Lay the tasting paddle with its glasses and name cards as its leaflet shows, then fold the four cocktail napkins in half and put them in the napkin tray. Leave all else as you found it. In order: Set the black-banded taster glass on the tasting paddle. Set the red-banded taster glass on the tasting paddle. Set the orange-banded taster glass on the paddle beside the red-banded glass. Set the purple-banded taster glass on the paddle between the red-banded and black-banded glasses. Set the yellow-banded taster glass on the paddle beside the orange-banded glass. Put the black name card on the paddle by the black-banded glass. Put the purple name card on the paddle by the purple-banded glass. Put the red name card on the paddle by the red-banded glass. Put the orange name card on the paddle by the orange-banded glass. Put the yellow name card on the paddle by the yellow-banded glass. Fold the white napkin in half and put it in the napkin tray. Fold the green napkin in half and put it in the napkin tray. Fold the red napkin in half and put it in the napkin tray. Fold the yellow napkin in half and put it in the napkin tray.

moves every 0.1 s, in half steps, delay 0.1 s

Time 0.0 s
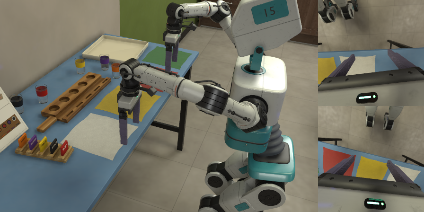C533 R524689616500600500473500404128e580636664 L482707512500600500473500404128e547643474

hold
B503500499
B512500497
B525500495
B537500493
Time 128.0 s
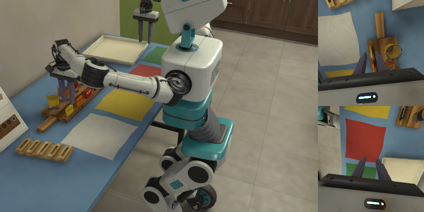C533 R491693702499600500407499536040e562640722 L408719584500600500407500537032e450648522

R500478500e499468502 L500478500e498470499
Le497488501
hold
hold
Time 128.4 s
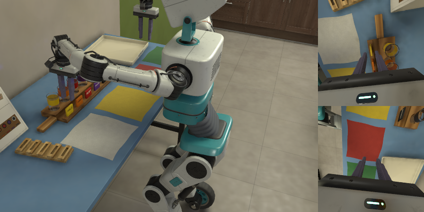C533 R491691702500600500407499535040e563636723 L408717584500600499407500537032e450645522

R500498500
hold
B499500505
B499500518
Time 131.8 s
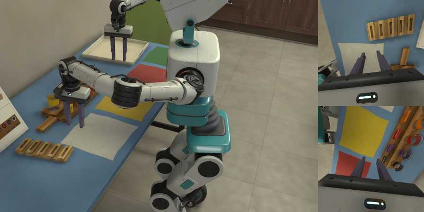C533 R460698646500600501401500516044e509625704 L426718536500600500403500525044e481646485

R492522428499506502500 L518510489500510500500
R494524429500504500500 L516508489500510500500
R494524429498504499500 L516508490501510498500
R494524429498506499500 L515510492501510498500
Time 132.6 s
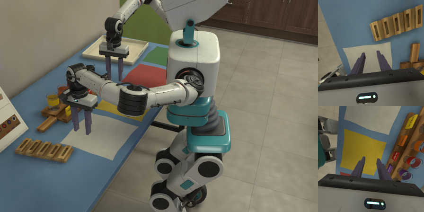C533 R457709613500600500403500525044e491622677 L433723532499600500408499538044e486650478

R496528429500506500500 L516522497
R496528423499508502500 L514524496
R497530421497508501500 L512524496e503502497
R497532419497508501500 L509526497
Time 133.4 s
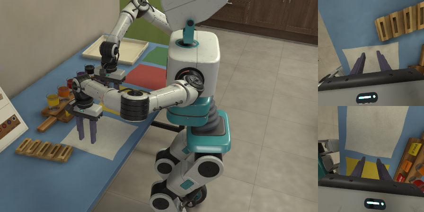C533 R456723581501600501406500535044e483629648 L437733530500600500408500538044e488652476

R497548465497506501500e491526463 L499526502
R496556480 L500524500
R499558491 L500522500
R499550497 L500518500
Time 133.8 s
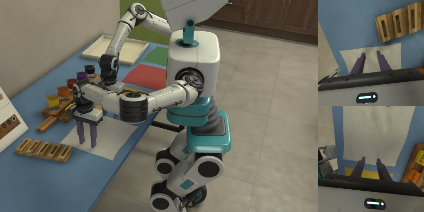C533 R456735575500600500408500538044e480637639 L437739531500600500408500538044e487655476

R500540500e489526496 L500514500
R500522500e491518501
hold
hold
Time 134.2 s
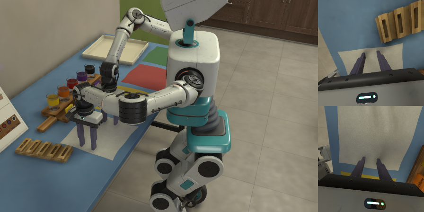C533 R456741575500600500408500538044e478640638 L437741531500600500408500538044e486655476

R500500500
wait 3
R500502500 L500502500
R500504500 L500504500
R500506500 L500508500
R500508500 L500508500
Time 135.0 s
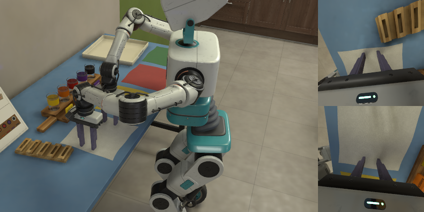C533 R456741575500600500408500538044e478641638 L437741531500600500408500538044e486656476

R500508500 L500508500
R500510500 L500508500
hold
R500508500
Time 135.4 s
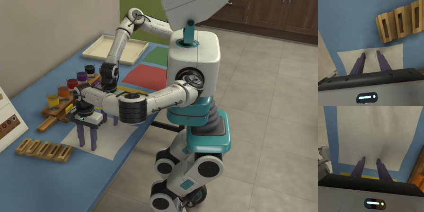C533 R456742575500600500408500538044e478641638 L437742531500600500408500538044e486656476

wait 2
R500508500500500500493 L500508500500500500493
hold
R500506500
hold
R500508500500500500493 L500508500501500498492
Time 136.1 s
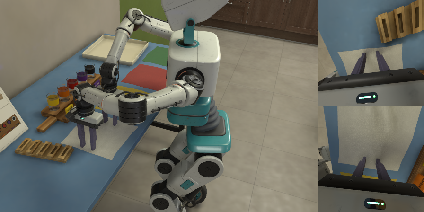C533 R456742574500600500408500538038e478641638 L437742531500600499408500538038e486656477

hold
R500506500
R498502499 L498502499
hold
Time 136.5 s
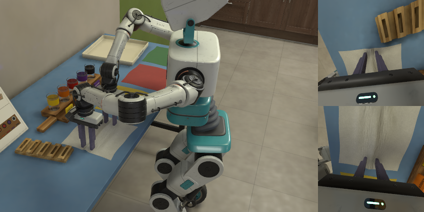C533 R456742574500600500408500539032e478641638 L437742531500600500408500538031e486656477

L500502500500500500500
L500502500500500500503
hold
hold
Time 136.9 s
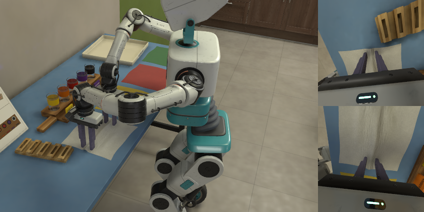C533 R456742574500600500408500539031e478641638 L437742531500600500408500538031e485656477

L500504500
R500504500 L498506499
R500506500 L498508499
hold
R500508500
R500508500500500500490 L500510500500500500490
R500508500500500500490
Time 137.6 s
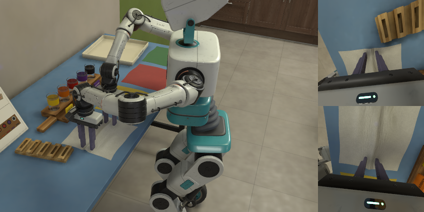C533 R456742574500600500408500539031e478641638 L437742531500600500408500538033e485656477

R500508500500500500490 L498508499
hold
hold
R498506499
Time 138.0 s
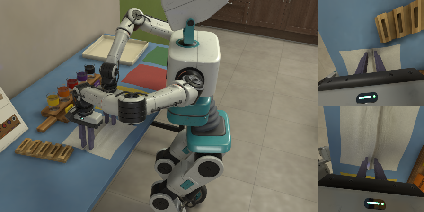C533 R456742574500600500408500539023e478641638 L437742531500600500408500538024e485656477

R498506499500500500492 L501508498500500500490
L501508498500500500490
R499508502500500500493 L501506498501500498494
hold
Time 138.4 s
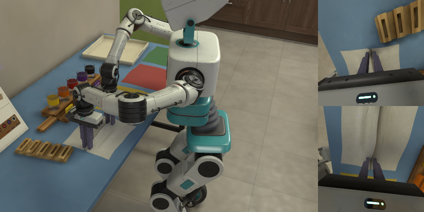C533 R456742574500600500408500539009e478641638 L437742531500600500408500538014e485656477

R499506502 L500508500
hold
R499506502500500500495 L501508498500500500495
R499508502
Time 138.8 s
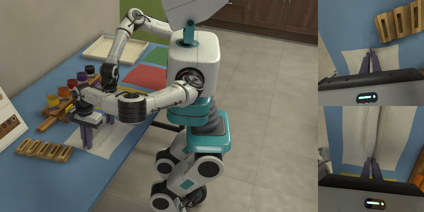C533 R456742574500600499408500539002e478641638 L437742531500600500408500538002e485656477

hold
hold
R497506501
hold
hold
R499508502 L503506499
hold
L501508498
R497506501
hold
hold
R499508502
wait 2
R497506501
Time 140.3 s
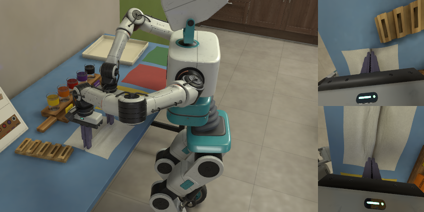C533 R456742574500600499408500539002e478641638 L437742531499600500408500538002e486656477

hold
hold
R499508502
hold
hold
R497506501
hold
hold
R497508501
hold
hold
R499506502
hold
hold
R497508501
L501506498
hold
R499506502 L501508498
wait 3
R497508501
hold
hold
R499506502
hold
hold
R497508501
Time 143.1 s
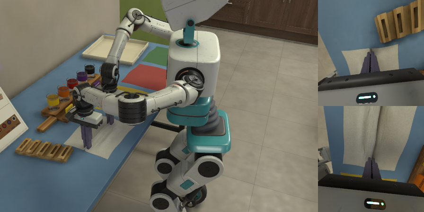C533 R456742574500600499408500539002e478641638 L437742531499600500408500538002e486656477

hold
hold
R499506502
hold
hold
R497508501
L501506498
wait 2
R497494501500498500500 L503494499
R497480501 L503480499
R499462502500498500500 L502462501500498500500
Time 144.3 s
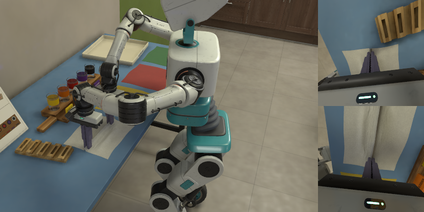C533 R455740574500600499408500538002e478640639 L437740531500600500408500538002e486655476

R501450503 L503448499
R500444500 L502444501
R500444500 L500446500
R499442502 L500444500e505476504
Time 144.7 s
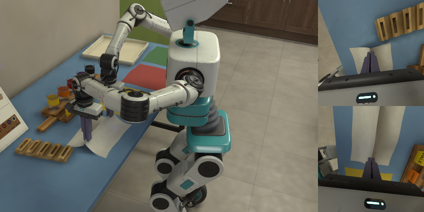C533 R455728574500600499407500538002e480635641 L437729531500600500407500538002e488652476

R501442503 L502440501
R501438503 L501436503
R501436504 L501436504
R502442507 L502442507
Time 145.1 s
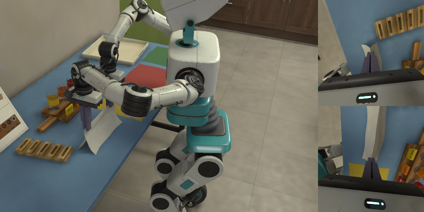C533 R456715575500600499407500538002e483629643 L438715531500600500407500537002e489647476

R503452509 L503452509
R503468511 L503468509
R503480511 L503480511
R503488516503498499500 L506486515501498498500e497484509
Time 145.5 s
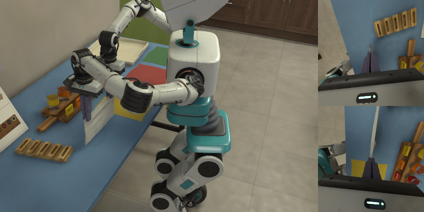C533 R456707577500600499407500538002e485626646 L438707533500600500407500537002e489645478

R503488522503496499500 L510488520501496498500
R506488527500494500500 L513490523500496500500
R506490532500494500500e509486530 L516492528500494500500
R505492537500494500500e510486533 L517490533500492500500
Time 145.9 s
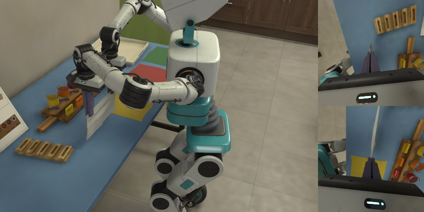C533 R457704582500600500406500535002e485625650 L441705537500600500406500535002e488642479

R507492542500492500500 L520490536500492500500
R508492545500490500500 L522492541500492500500
R509492549503488499500 L525494544500490500500
R510494554503488499500 L529494547500488500500
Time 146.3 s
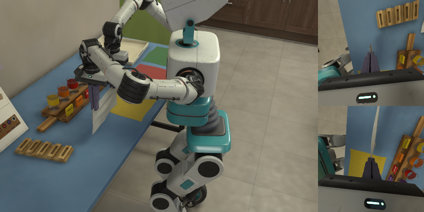C533 R459703593500600500404500527002e488622661 L446703547500600500404500528002e486639484

R509496556500488500500 L529494552501486498500e489478528
R510496560500486500500 L532496555501486498500e487474532
R510498564503486499500 L534498557500486500500
R511498563503486499500 L534498557500486500500
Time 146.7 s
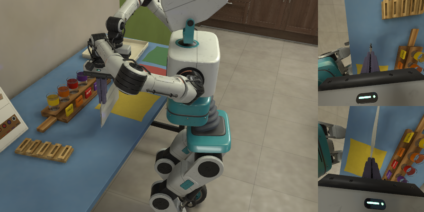C533 R461702606500600500402500517002e491622674 L453702559500600499402500517002e483634490

R510498558501486498500 L532498555501488498500
R507498549500490500500 L527498545503490499500
R505500535500492500500 L518500533502492501500
R503500518503496499500 L509502518
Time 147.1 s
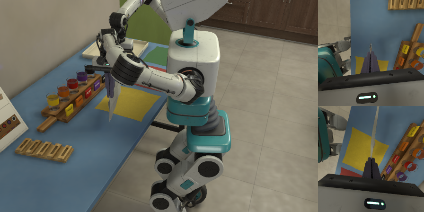C533 R463701616500600500400500509002e494623684 L459701569500600500400500509002e480631497

hold
L501500498
R500500500500500500500
R502500501
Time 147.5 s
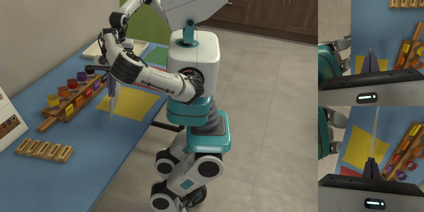C533 R463701617500600501400500509002e494623684 L459701569500600500400500509002e480631497

hold
hold
L500500500
hold
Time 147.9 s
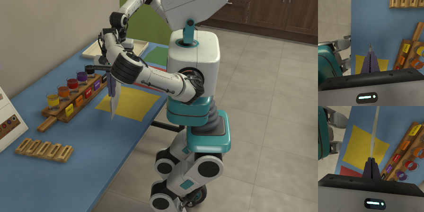C533 R463701617500600501400500508002e494623684 L459701570501600500400500509002e480631497

hold
hold
B500500497
B499500489
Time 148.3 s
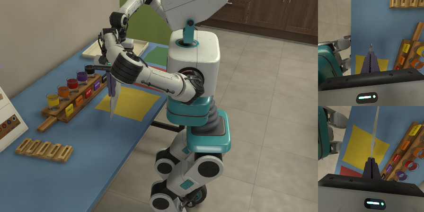C533 R463701617500600501400500509002e494623684 L459701570501600500400500509002e480631497

B498500478
B498500467
L499500502 B497500458
R499500502 B497500450
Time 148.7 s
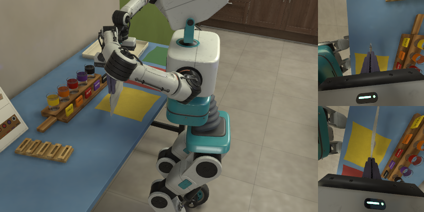C533 R466701624500600501401500516002e500623688 L458701577501600500401500517002e475631502

B496500442
B496500435
B495501430
L502500501 B495501425
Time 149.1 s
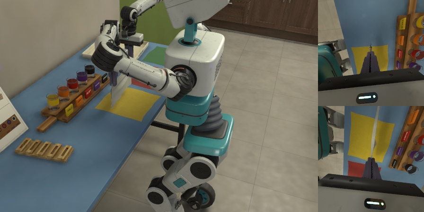C533 R476701642500600501407500536002e525623697 L459701597501600500407501537002e459631522

R502500501 B495500422
B495500421
L499500502 B494500421
B494501422
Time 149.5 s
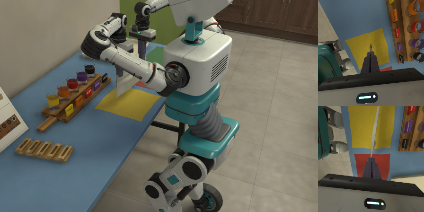C533 R493701659501600500418500558002e554623701 L466702620501600500419501558002e447631547

B495501425
B496500429
B496500434
B496500440
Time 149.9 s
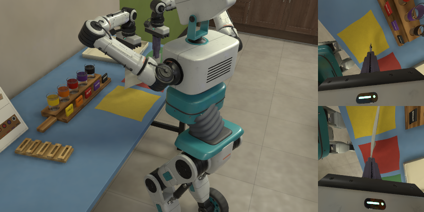C533 R509701669501600500431500572002e573623699 L474702636501600500431501573002e443631565

B496500448
R498500499 L499500497 B497500457
Le503494497 B498500466
B498500476
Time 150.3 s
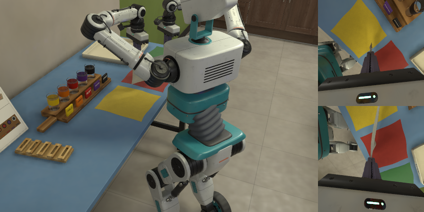C533 R523701675501600500443500582002e594623694 L484702648500600500444501583002e441630586

B499500486
R498500499 L498500499 B500500494
B500500493
L498500499 B500500484
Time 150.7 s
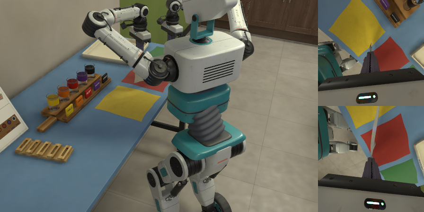C533 R525701676501600500446500584002e597623692 L485702650500600500446501584002e442630589

B500500473
B500500463
R502500501 L501500503 B500500454
Re504494495 B500500446
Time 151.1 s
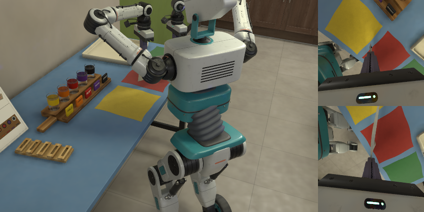C533 R533701679501600500454500589002e605623689 L491701656501600500454501589002e442630597

L502500501 B500500439
B500500433
R502500501 B500500428
B500500425
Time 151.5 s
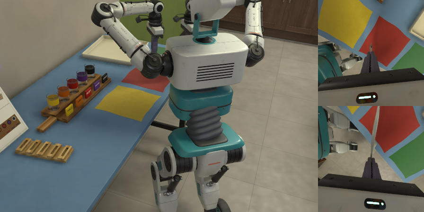C533 R554701683501600500474500597002e628623676 L508701670500600499475501597002e448630626

B500500422
L500500500 B500500420
B500500420
B500500421
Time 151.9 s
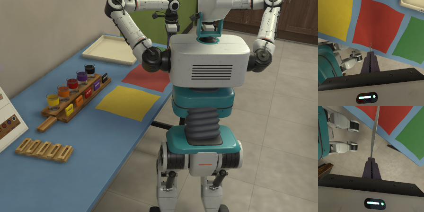C533 R577701682501600500498500600002e647623658 L530701681500600499498501600002e460630652

B500500423
B500500427
B500500432
B500500438
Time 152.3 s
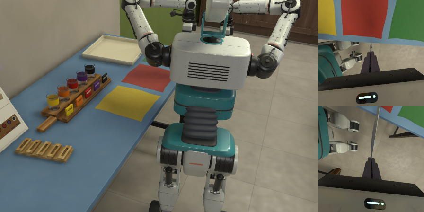C533 R598701676500600500520500598002e660623637 L551701686500600499521501598002e477630673

B500500445
L498500499 B500500453
B500500462
B500500471
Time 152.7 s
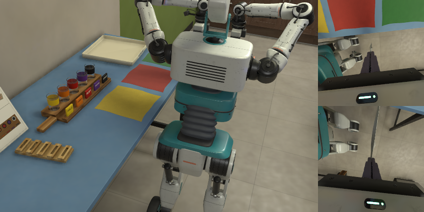C533 R609701671500600500533500594002e665623625 L564702686500600499534501594002e488630683

R497500501 B500500481
L497500501 B500500491
B503500498
B510500501
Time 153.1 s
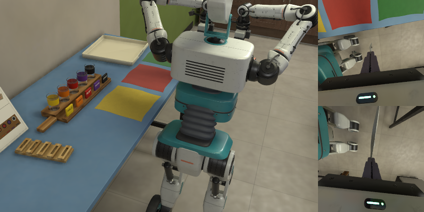C533 R613701669501600500538500593002e667623619 L569701686500600500538500592002e494630687

B519500500
B529500500
B538500500
B546500500
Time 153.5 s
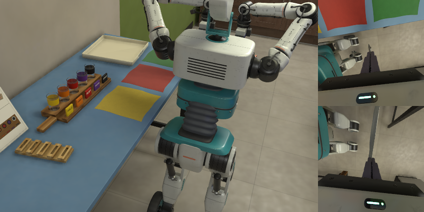C533 R617701679501600500538500593002e672623630 L573701697500600500538500592002e498630698

B552500499
B558500500
B562500500
B566500500
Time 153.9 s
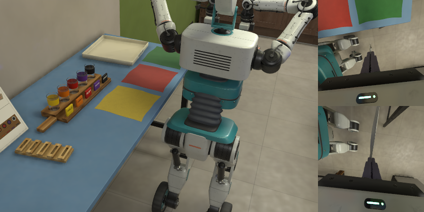C533 R627701702501600500538500593002e681623652 L583701720500600500538500592002e508630721

B568500500
B569500500
B569500500
B567500500
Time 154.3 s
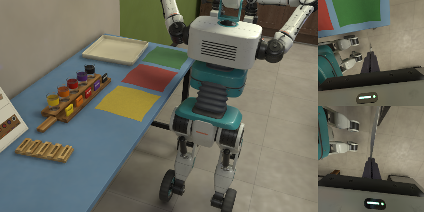C533 R637701727501600500538500593002e690623673 L593702744500600499538500592002e516630742

B564500500
B560500500
B554500500
B548500499
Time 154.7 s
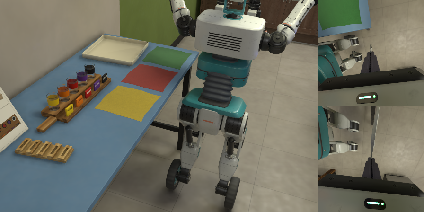C533 R649702755501600499538500593002e703623705 L605702772500600499538501592002e530630773

B541500499
B533500500
B524500501
B515500500
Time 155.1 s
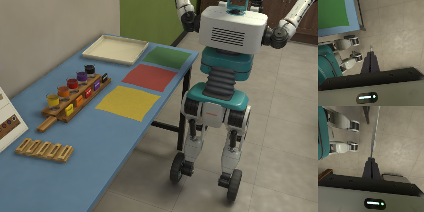C533 R655702769501600499538500593002e709623719 L611702786500600499538501592002e536630787

hold
B501500503
B500500510
B501500517
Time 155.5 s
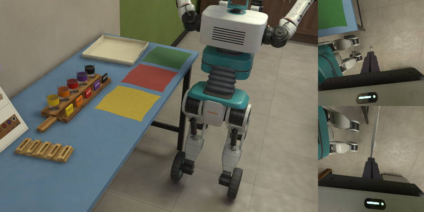C533 R654701770501600500537500593002e709623721 L610701787500600499537500593002e535630788

B501500524
L498500499 B502500531
B503500537
B503500543
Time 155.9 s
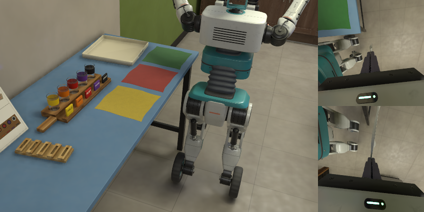C533 R648701774501600500530500596002e707623728 L603701788500600499530500595002e529630784

R499500502 L499500502499498502500 B503500549
B503500555
L498500499500500500500 B503500560
B503500564
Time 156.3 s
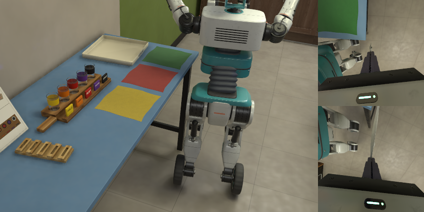C533 R633701782501600500512500599002e698623748 L586702788500600499512501599002e513630769

R498500499 B503500569
B504500573
B504501576
B504501578
